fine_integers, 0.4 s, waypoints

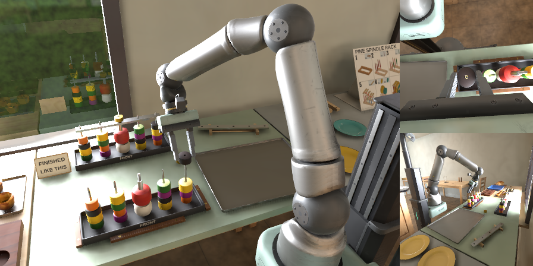R 241 -327 189, 0 50 -87, 100 0 -1, 38. Base. Camera 467 358 718, -31 -79 -53, -93 36 1
24115,-32732,18909,-19271,-19233,-5104,3784,0,0,0

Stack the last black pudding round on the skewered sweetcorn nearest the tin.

23929,-32747,16414,-19279,-19243,-5120,3721,-1,3,0
